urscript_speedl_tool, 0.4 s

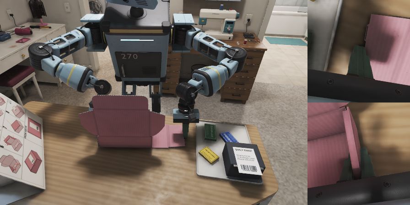R -229 643 633, -2 79 -61, -100 -1 2, 9. L 149 655 641, 5 97 -22, -99 7 7, 0. Base. Camera 669, 0 59 80, 100 -1 0

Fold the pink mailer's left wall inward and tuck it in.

speedl(in_tool([0.000, 0.000, 0.000, 0.00, 0.00, 0.00]), a=5) # right
rq_move(255) # right
speedl(in_tool([0.008, 0.002, -0.046, -0.55, 0.25, -0.49]), a=5) # left
rq_move(255) # left
set_base([0.000, 0.000, 0.000])
